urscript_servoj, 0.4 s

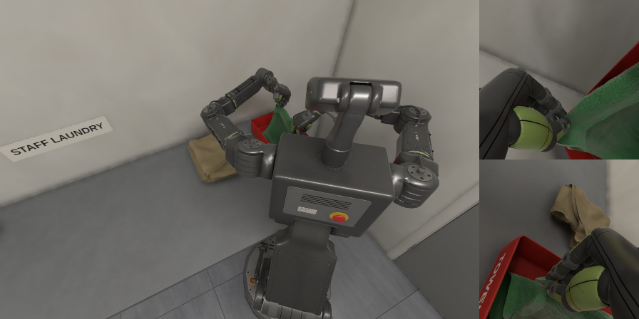R joints 85 16 -92 86 114 -59 -64, 426 78 181, 12 9 -99, -53 85 2, 0, tips 15 39 125, 22 51 126, 4 51 126, -13 47 122, -27 48 109. L joints 72 44 -65 84 81 -63 -25, 592 191 213, 14 9 -99, -54 84 -1, 0, tips 18 -46 122, 17 -60 127, 3 -51 124, -13 -48 122, -27 -50 109. Torso joints 463. Base. Camera -408 115 973, 61 19 -77, 25 -97 -4
servoj([1.4880, 0.2864, -1.6016, 1.5049, 1.9959, -1.0261, -1.1195]) # right
rq_move(255) # right
set_thumb([0.015, 0.039, 0.125]) # right
set_index([0.022, 0.051, 0.126]) # right
set_middle([0.004, 0.051, 0.126]) # right
set_ring([-0.013, 0.047, 0.122]) # right
set_little([-0.027, 0.048, 0.109]) # right
servoj([1.2642, 0.7606, -1.1301, 1.4731, 1.4224, -1.1035, -0.4323]) # left
rq_move(255) # left
set_thumb([0.018, -0.046, 0.122]) # left
set_index([0.017, -0.060, 0.127]) # left
set_middle([0.003, -0.051, 0.124]) # left
set_ring([-0.013, -0.048, 0.122]) # left
set_little([-0.027, -0.050, 0.109]) # left
set_torso([0.463])
set_base([0.000, 0.000, 0.0000])

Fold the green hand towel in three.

servoj([1.4904, 0.2908, -1.6226, 1.5012, 2.0081, -1.0122, -1.1372]) # right
set_thumb([0.020, 0.073, 0.107]) # right
set_index([0.019, 0.030, 0.116]) # right
set_middle([0.005, 0.042, 0.121]) # right
servoj([1.2578, 0.7502, -1.1339, 1.4626, 1.4148, -1.0926, -0.4344]) # left
set_thumb([0.019, -0.070, 0.109]) # left
set_index([0.019, -0.037, 0.117]) # left
set_middle([0.004, -0.045, 0.120]) # left
set_little([-0.028, -0.051, 0.109]) # left
set_base([0.000, 0.000, 0.0001])
